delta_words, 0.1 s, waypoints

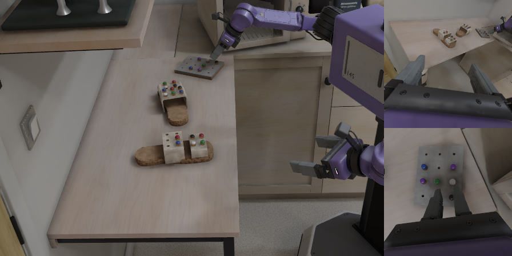R 24 963 1785, -55 82 14, 26 1 97, 26. L 221 769 909, -64 38 66, 69 -9 72, 94. Camera 1024, -4 59 80, 100 7 0

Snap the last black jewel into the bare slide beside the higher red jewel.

R down 1 away 4 tipaway 0 L near 1
